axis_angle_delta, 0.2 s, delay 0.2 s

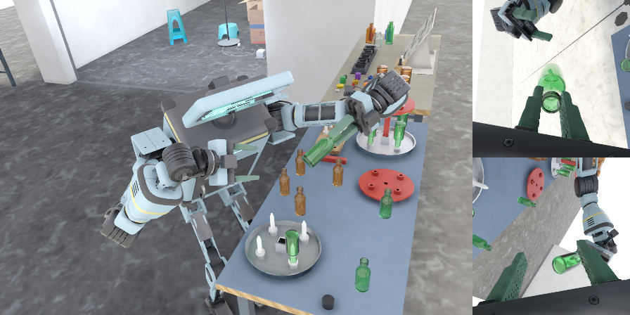R 502 -96 417, 1 92 -39, -50 34 80, 66. L 582 111 453, 0 -92 -39, 1 39 -92, 22. Base. Camera 1263 -502 995, -76 36 -54, 49 87 -11

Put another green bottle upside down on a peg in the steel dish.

right position: -1.0 -1.0 5.4; rotation: 0.97 -0.22 0.09 16.7
left position: -6.2 -4.8 1.5; rotation: -1.00 0.02 0.00 16.5; gripper: 0.0
base: 0.0 0.0 0.0
